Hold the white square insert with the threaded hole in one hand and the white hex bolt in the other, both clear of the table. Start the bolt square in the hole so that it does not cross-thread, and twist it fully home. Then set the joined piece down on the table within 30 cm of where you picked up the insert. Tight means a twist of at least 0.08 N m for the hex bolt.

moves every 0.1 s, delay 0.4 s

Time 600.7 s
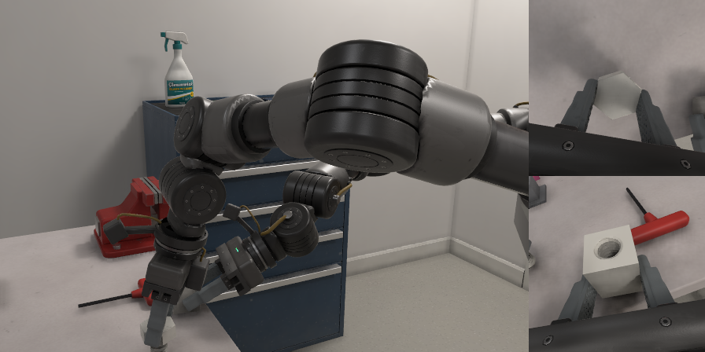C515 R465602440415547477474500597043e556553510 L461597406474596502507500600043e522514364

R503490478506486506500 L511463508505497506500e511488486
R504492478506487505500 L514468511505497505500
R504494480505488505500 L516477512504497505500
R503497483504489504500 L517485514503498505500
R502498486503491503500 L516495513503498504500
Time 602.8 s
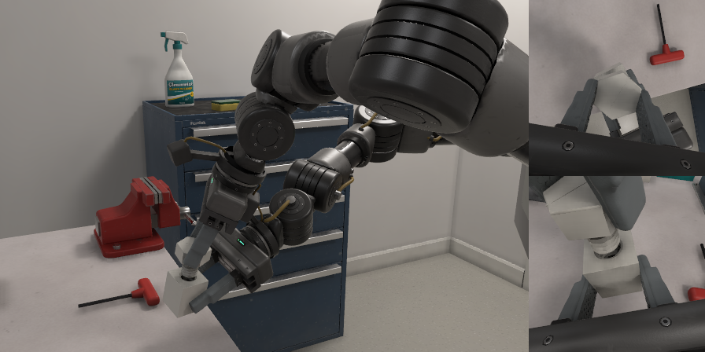C515 R468591420424539449437473573043e556543504 L473573417453587514498483599043e531502353

R501498500
hold
L500500500
hold
hold
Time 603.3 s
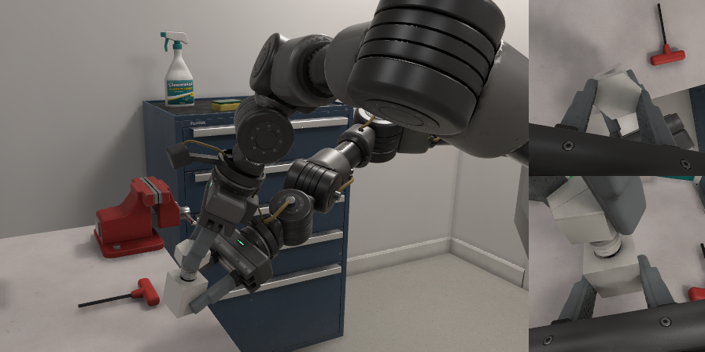C515 R468591420424539449437473573043e556544505 L472573417453587514498483599043e530502354

L500500500498507501500
L500500500496515503500
L500500500495518503500
L500500500495518503500
L501500500495518503500
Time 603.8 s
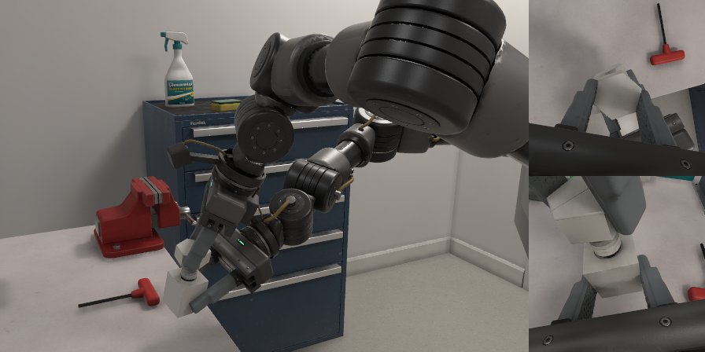C515 R468591420424540449437473573043e556543504 L472573417453587514500484599043e530502353

L501500500496519503500
L500500500496519503500
L500499500495518503500e501506492
L500500500495518503500
L500500500495518503500
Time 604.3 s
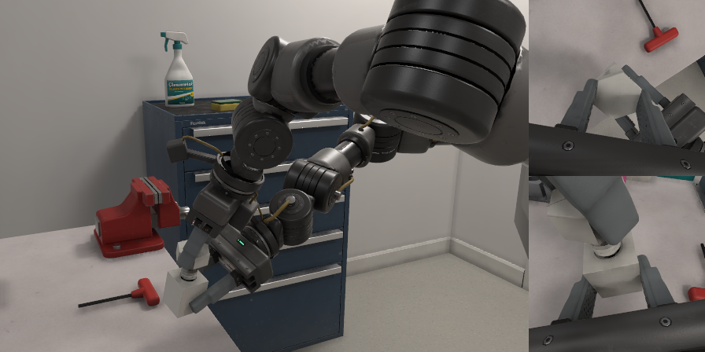C515 R468591420424539449437473573043e556544504 L472574417454586523533492594043e532504349

L500500500496518503500
L501500500496518503500
L501500500495518503500
L500500500495518503500
L500500500495518503500
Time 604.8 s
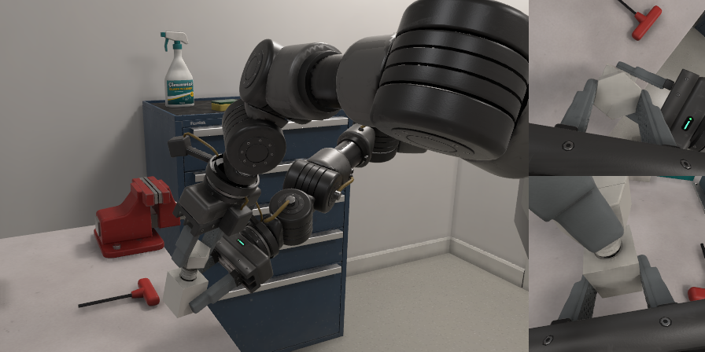C515 R468591420424540449437473573043e556544504 L472574418459586531563502577043e533506344

L500500500496518503500
L500500500496518503500
L500499500495518503500e499501501
L501499500495518504500
L500500500495518503500
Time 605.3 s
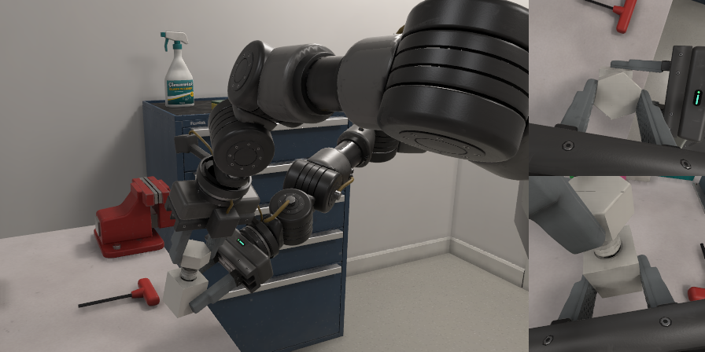C515 R468591420424540449437473573043e556543504 L472574418466586537585511551043e534506343

L500500500495518503500
L500500500496516503500
L500500500497510502500
hold
hold
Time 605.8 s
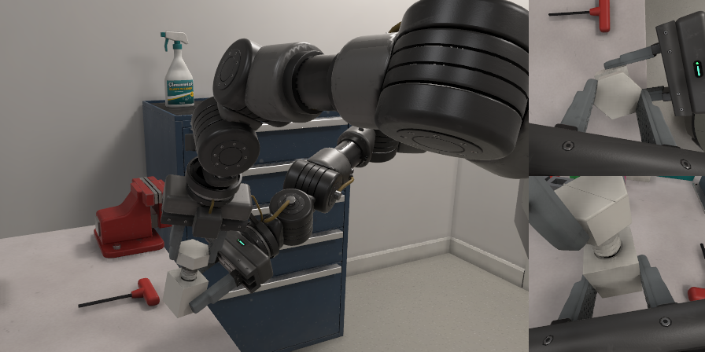C515 R468591420424540449437473573043e556543504 L473574418476588541597520515043e534505345

L501499499498507502500
L501498499497514503500
L500499500496516503500
L500499500496516503500
L500499500496517503500
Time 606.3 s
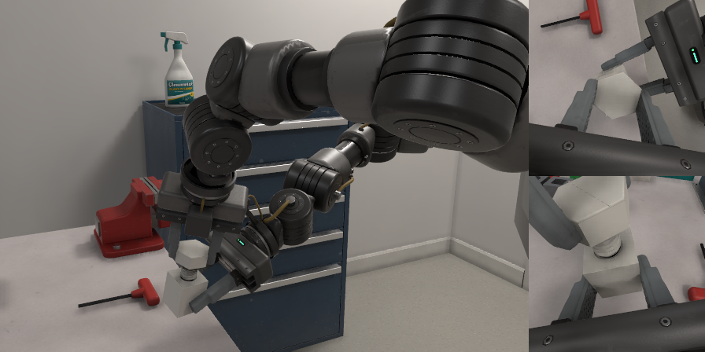C515 R468591420424540449437473573043e556544504 L473574418478589541597522504043e533505346

L500499500496517503500
L500499500496517503500e497496510
L501499500496515503500
L500499500497509502500
hold
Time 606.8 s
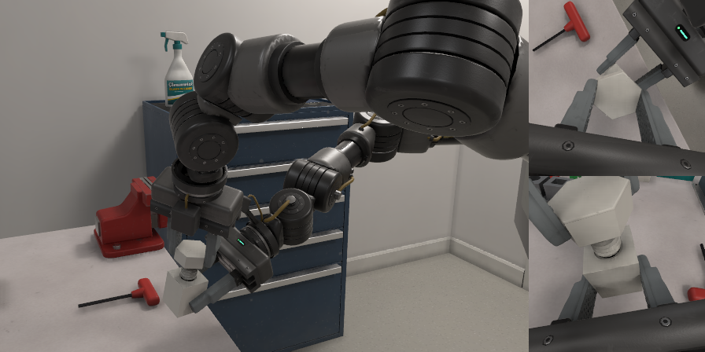C515 R468591420424540449437473573043e556543504 L473574418486590540593526473043e533502349

hold
L500499499500500500500
hold
hold
L500499500500500500514
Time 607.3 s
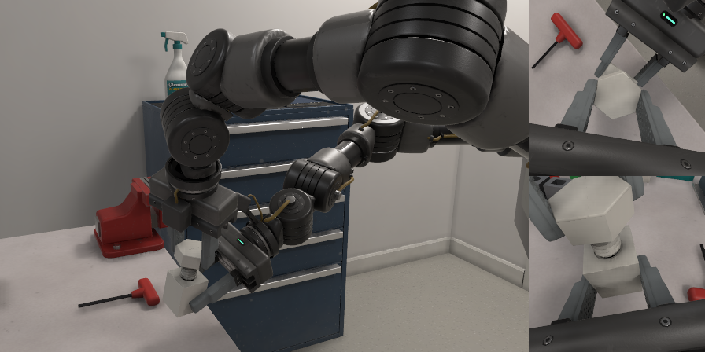C515 R468591420424539449437473573043e556543504 L473574418490592538585527456043e532500353

hold
hold
hold
L501499500499500501500
L501500500493498504500
L500500500488496506500
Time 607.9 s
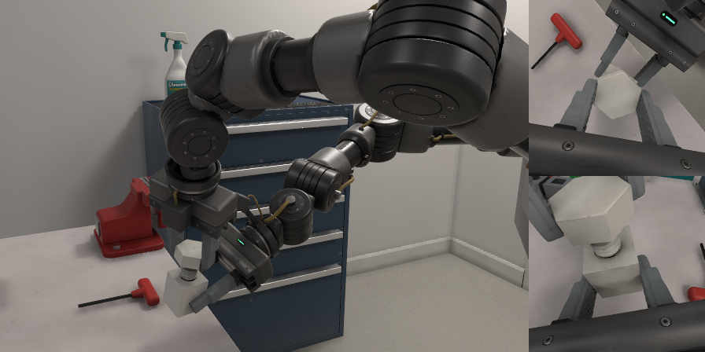C515 R468591420424540449437473573043e556543504 L473574418491592539585527456052e532500353

L500500501485495507500
L501500500486492506500
L501500500496475500500e498497511
L500500499506457495500
L499500499511448492500
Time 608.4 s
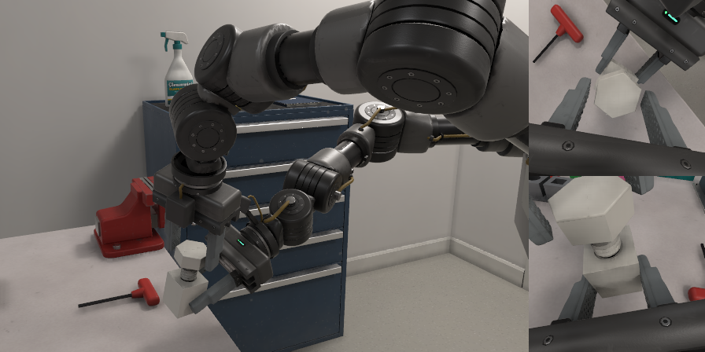C515 R468591420424539449437473573043e556544505 L473574417484595527585527456057e532495359

L500500500513446491500e495510496
L501500501513446491500
L500500500513446491500
L500499500513446491500e495510497
R500500500 L500500500512446491500
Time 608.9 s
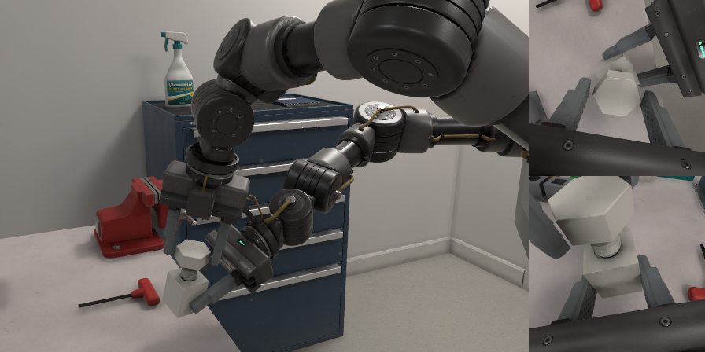C515 R468591420424540449437473573043e556544505 L472574417477596516596520518057e531497361

L500500500512446491500
L501500501513446491500e499501500
L501499500513446492500
L501499500512445491500
L500500500512446491500e500501501
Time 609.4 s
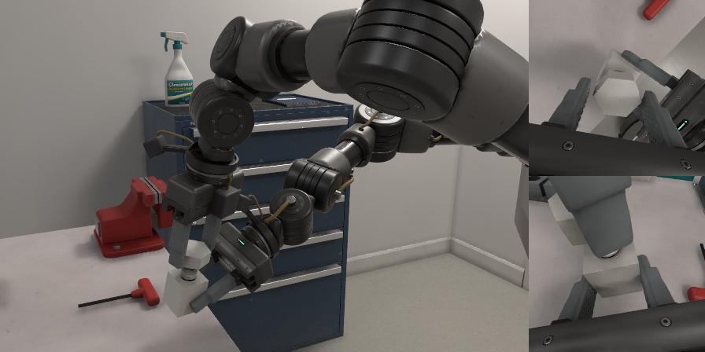C515 R468591420424539449437473573043e556544505 L473574417477596516546496589057e529501360

L500500501513446491500
L500500500513446491500e501498500
L500500500513446491500
L501500500512446491500e501498501
L501500500512446491500
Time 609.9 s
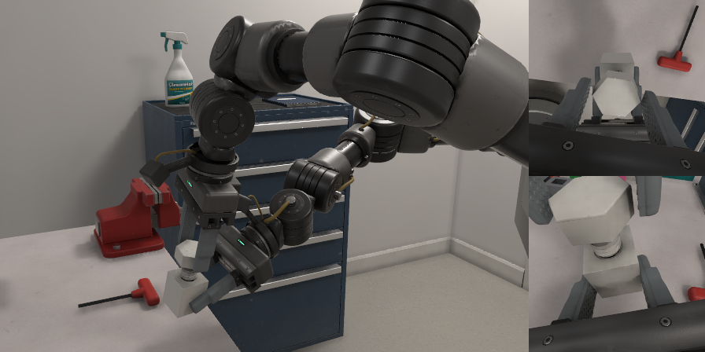C515 R468591420424539449437473573043e556544504 L473574417477596515448475581057e528502360

L500499501513446491500e500499500
L500499500512450492500
L501499500507469495500
L501500500503488498500
hold
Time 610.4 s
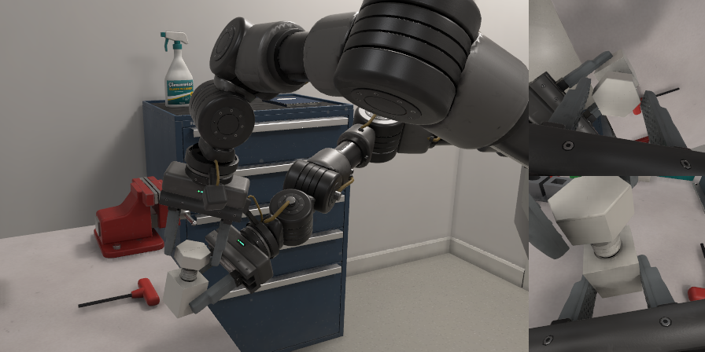C515 R468591420424539449437473573043e556544505 L473574417477596516404480482057e528501360

L500500500500500500484
hold
hold
hold
L500500500499504501496
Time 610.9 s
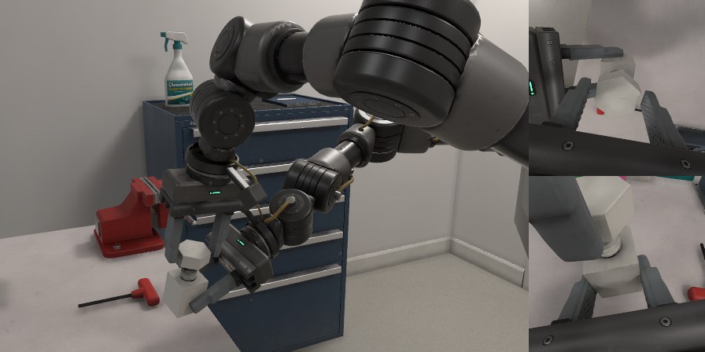C515 R468591420424539449437473573043e556544504 L473574417477596516417489446057e528502359

L500500500495522504500
L500500500490542507500
L500500500487553509500
L500500500487554509500
L500500500487554509500
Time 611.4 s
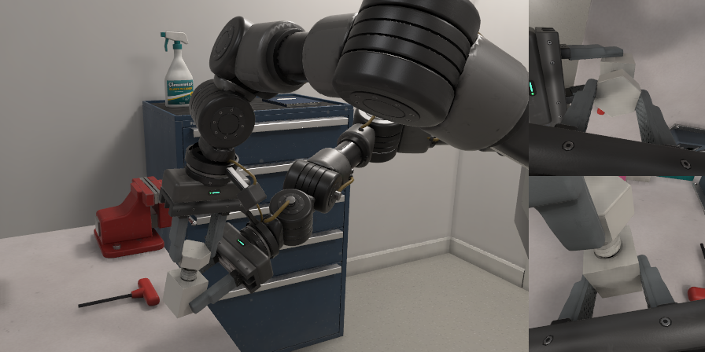C515 R468591420424539449437473573043e556544504 L473574417477596516414488451043e529501360

L500500500487554509500
L500500500487555509500
L500500500487554509500e504493504
L500500500487554510500
L500500500487554509500e501499501
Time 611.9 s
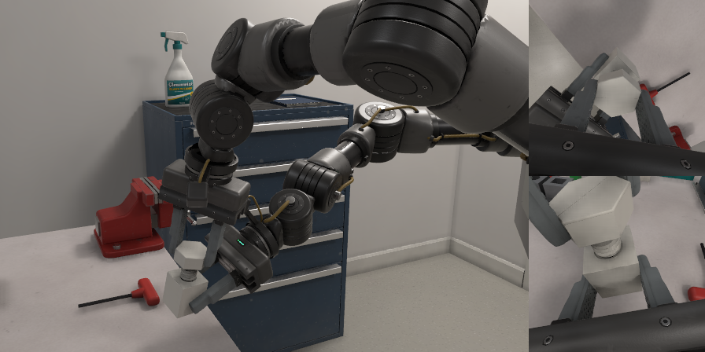C515 R468592420424540449437473573043e556544504 L473574417478596516416473546043e531495362

L500500500487554509500e499501500
L500501500487554509500e499502499
L500500500487555509500
L500500500487554509500e500500500
L500500500487554509500
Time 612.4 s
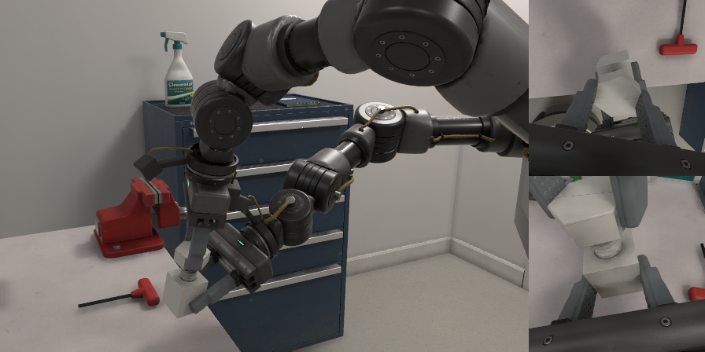C515 R468591420424539449437474573043e556544504 L473574417478596516500484599043e532493363

L500501500487554509500e499502499
L500500500487554509500
L500500500487554509500e499502499
L500500500487555509500
L500500500488551508500e499503498
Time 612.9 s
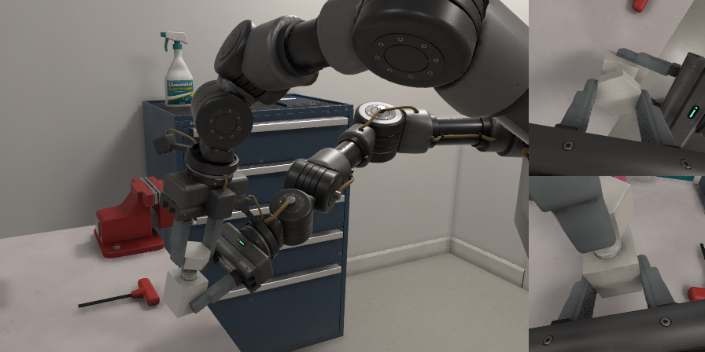C515 R468591420424540449437473573043e556544504 L473574417478596516584511552043e532493364

L500500500493531505500
L500500500498511502500
hold
hold
hold
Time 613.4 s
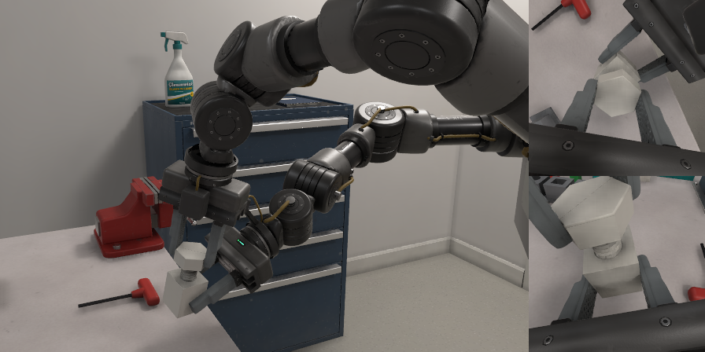C515 R468591420424539449437473573043e556544504 L473574417478596516587527459043e532494363

hold
L500500500500500500514
hold
hold
hold
L501500500503488498500
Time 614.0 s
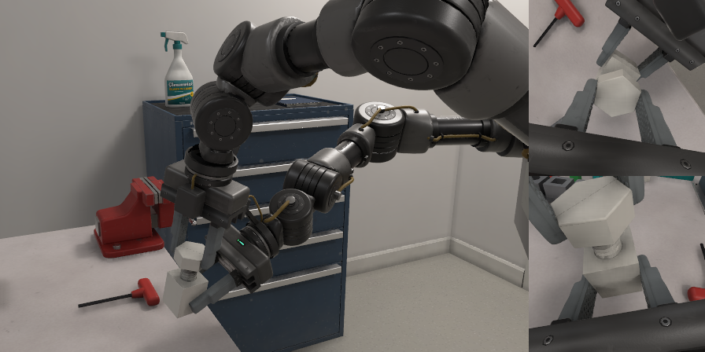C515 R468591420424540449437473573043e556544504 L472574417478596516585527456043e532493363

L501500500508467495500e496507496
L500500501511452492500
L500500500512446491500
L500500500512445491500e495511496
L500499500513446491500
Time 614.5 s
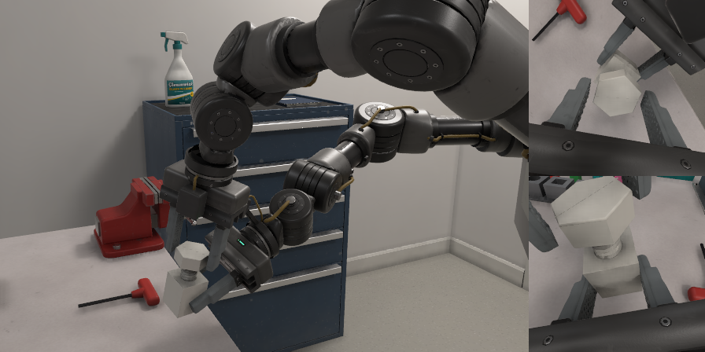C515 R468591420424539449437473573043e556544505 L473574417477596516591527468057e532494363

L500500500513446491500
L500500500512446491500
L501500500512446491500e496510497
L501499500513446491500e498505498
L500499500513446492500
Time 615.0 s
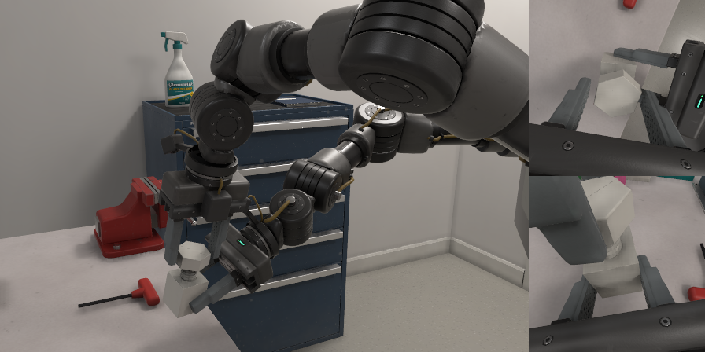C515 R468591420424539449437473573043e556544505 L472574417478596516577507564057e530499361

L500499501512446492500
L501500501512446491500e500499501
L500500500513446491500
L500500500513446491500e500499500
L500500500513446491500
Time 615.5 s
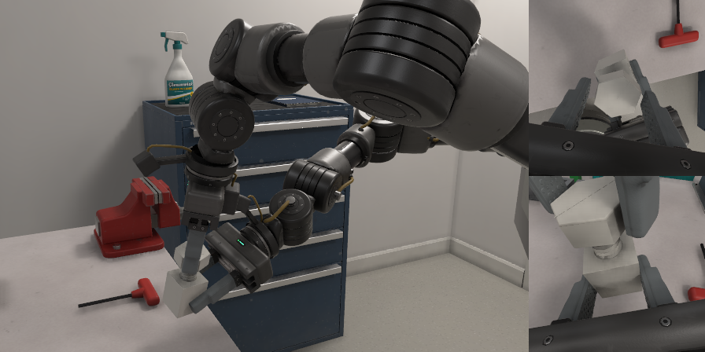C515 R468591420424539449437473573043e556544505 L472574417477596516486481597057e528502360

L501500500513446491500e500499501
L501500500513446491500
L500499500513446491500
L500499500513445491500e501497502
L500500500510458493500
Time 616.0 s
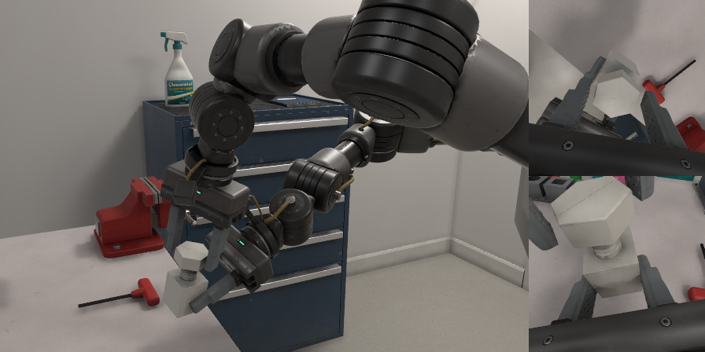C515 R468591420424539449437473573043e556544504 L472574417477596516410473534057e528502360

L501499501505480496500
hold
L500500500
L500500500499500500484
hold
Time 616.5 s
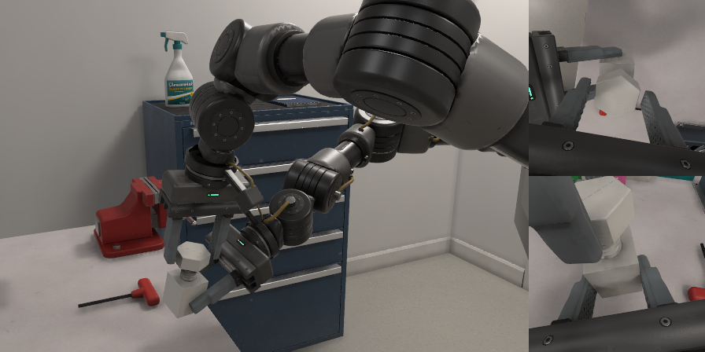C515 R468591420424539449437473573043e556544504 L473574417477596516416489446057e528502360

hold
hold
L500500500498512502496
L500500500493534506500
L500500500489549508500
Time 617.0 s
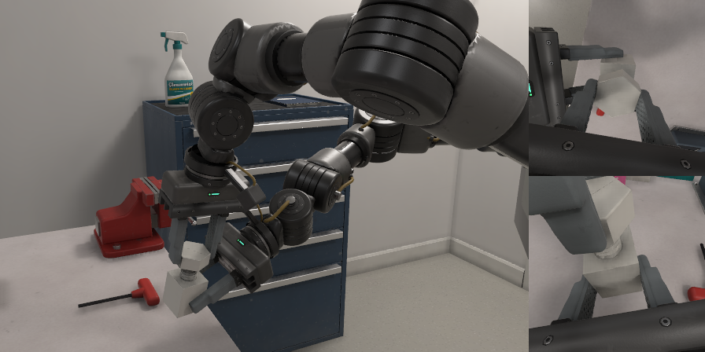C515 R468591420424539449437473573043e556544504 L473574417478596515417489446044e528502360

L501499500487553509500
L501500500487554509500e504492503
L500500500487554509500
L500500500488553509500
L500500500488554509500
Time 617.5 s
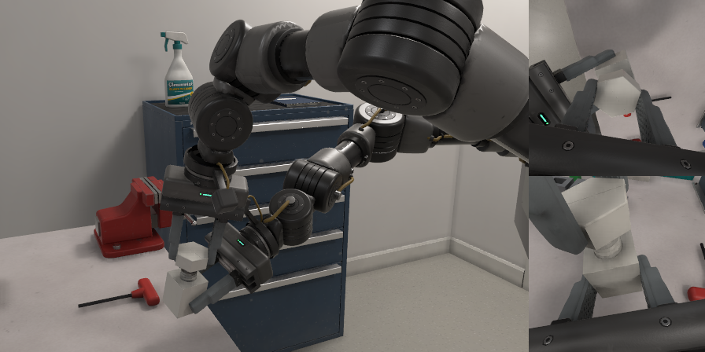C515 R468591420424540449437473573043e556543504 L472574417478596516402478497043e529499361

L501500500487555509500e503492504
L500500500487553509500e502496503
L500500500487554509500e500499502
L500500500487554509500e500500500
L500500500487554509500e499500500
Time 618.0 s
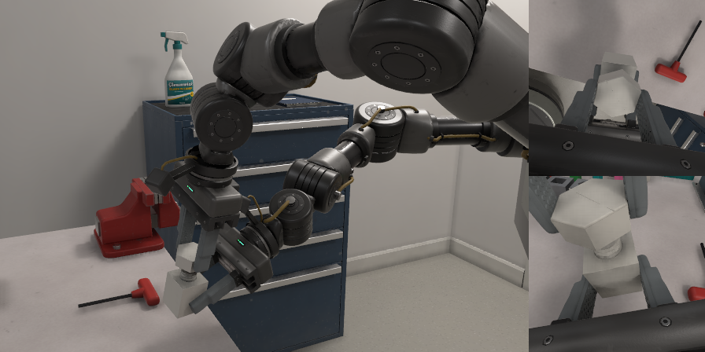C515 R468591420424540449437473573043e556544504 L472575417477596516452475584043e532494363

L500500500487554509500e499501500
L500500500487554509500e500501500
L500501500487554509500e500500501
L500500500487553509500e500500501
L500500500487554509500e500500501
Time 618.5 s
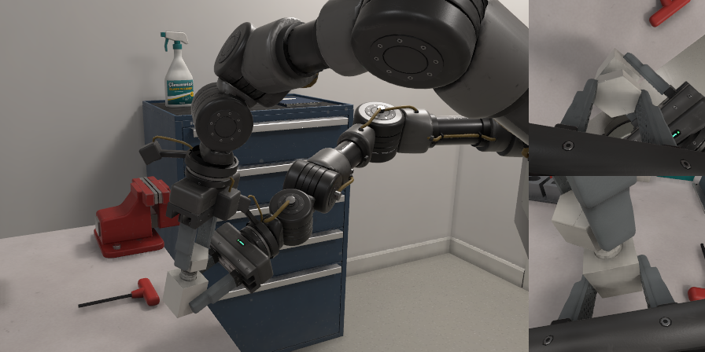C515 R468591420424539449437473573043e556544504 L472575418477596516557500582043e532493363

L500500500487555509500e500500500
L500500500487554509500e499500500
L500500500490541507500e498503499
L500500500495520504500
L500500500498506501500
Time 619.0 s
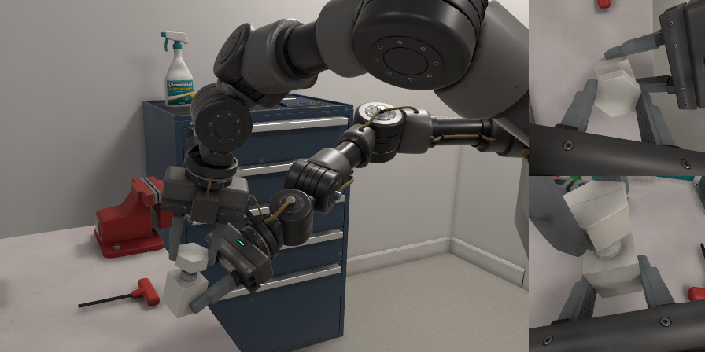C515 R468591420424539449437473573043e556544505 L472575418477596516597522503043e532493363

hold
hold
L500500500500499500514
L500500500
hold
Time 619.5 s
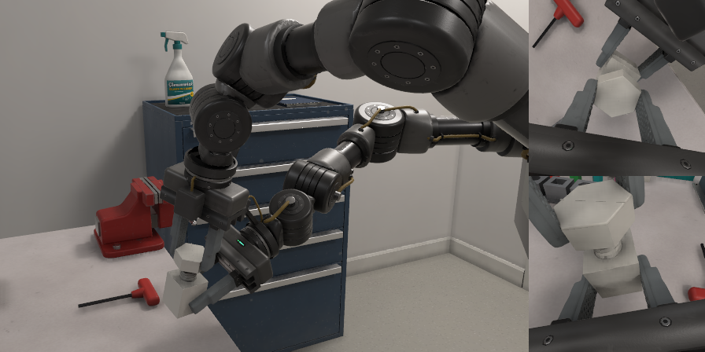C515 R468591420424539449437473573043e556544504 L472575417478596516585527455043e532494363

hold
L501499501503488498500
L501499500508467495500
L500500500511452492500e496509495
L500500500512446491500
L500501500512446491500
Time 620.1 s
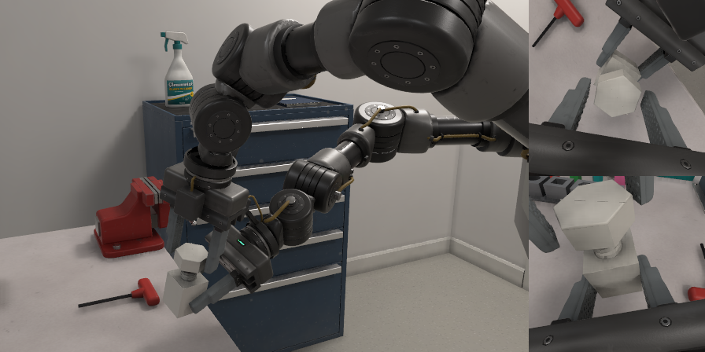C515 R468591420424539449437473573043e556544505 L472575418478596516586527458057e532494363

L500500500512446491500e495511496
L501500500513446491500
L500500500513446492500
L500500500512446491500
L500499500512446491500
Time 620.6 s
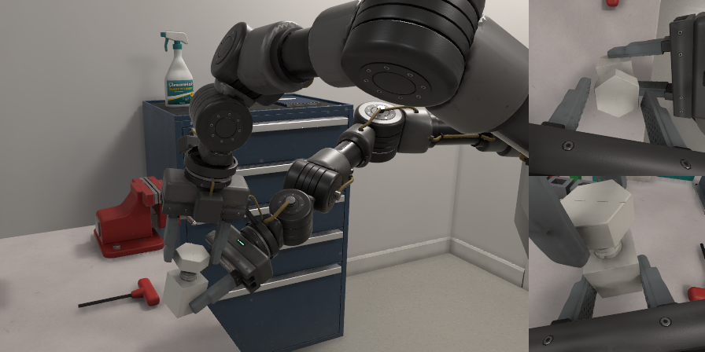C515 R468591420424539449437473573043e556544505 L472575418477596516592515537057e530498362

L500499501513446491500
L501500500513445491500
L501500500512445491500e501498501
L500500500512447491500
L500499501513446491500e501497501
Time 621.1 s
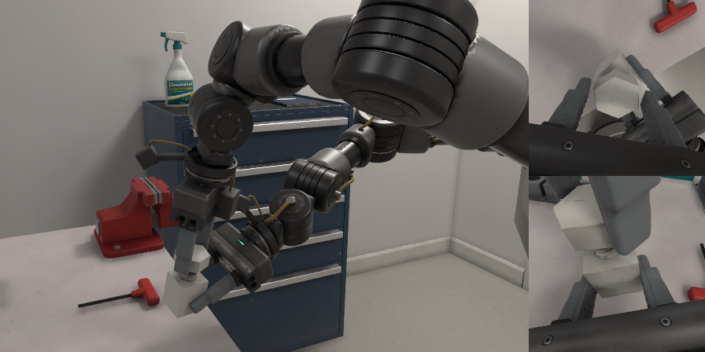C515 R468591420424539449437473573043e556544504 L472575418477596516507486599057e528503360

L500500500513445491500
L501499500512446491500
L501500500512447491500e501499500
L500500500513446491500
L500499500513446491500e501498500
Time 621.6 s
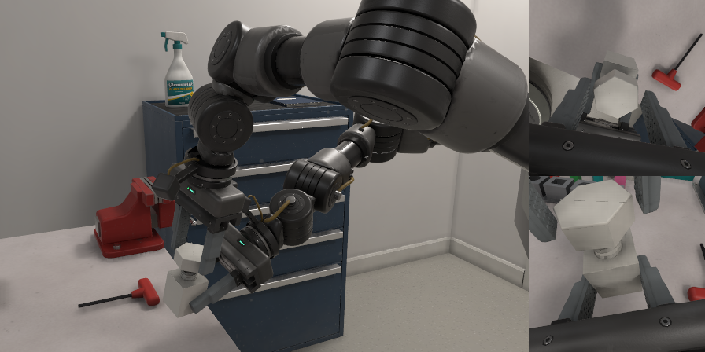C515 R468591420424539449437473573043e556544504 L472575418478596516425473560057e528502360

L500500500510457493500
L501500500505479497500
L501500500
L500499500500500500500
L500499501500500500484
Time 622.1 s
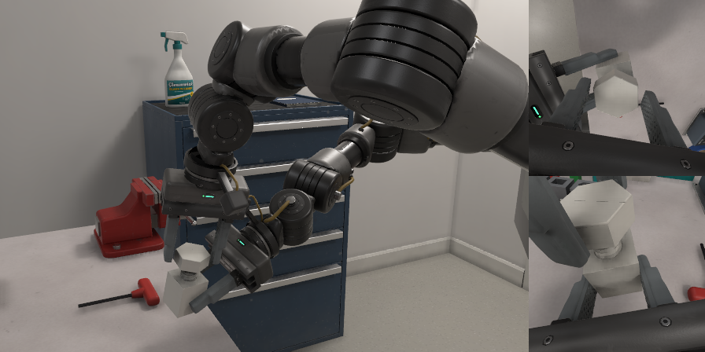C515 R468591420424539449437473573043e556544505 L472575417478596516412487455057e528502360

hold
hold
hold
hold
hold
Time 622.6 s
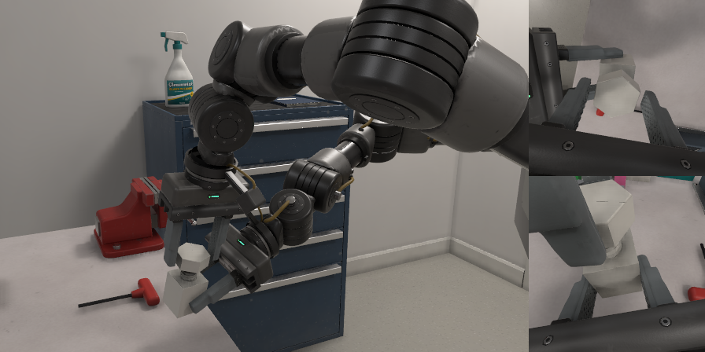C515 R468591420424539449437473573043e556544504 L472575417477596516417489446057e528502360

hold
L500500500500500500496
L500500500497512502500
L500500500492534505500
L500500500488549508500
